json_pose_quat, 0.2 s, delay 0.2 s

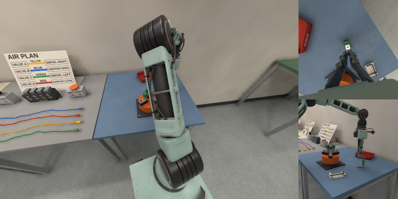R 526 -238 929, 0 0 -100, -61 -79 0, 8. Base. Camera -5 109 1391, 64 -22 -74, -33 -94 0
{"arm": {"position": [0.526, -0.238, 0.929], "rotation": [0.000, 0.947, -0.320, 0.000], "gripper": 0.008}, "base": [0.000, 0.000, 0.000]}

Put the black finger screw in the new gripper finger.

{"arm": {"position": [0.528, -0.241, 0.927], "rotation": [0.000, 0.941, -0.338, 0.004], "gripper": 0.000}}
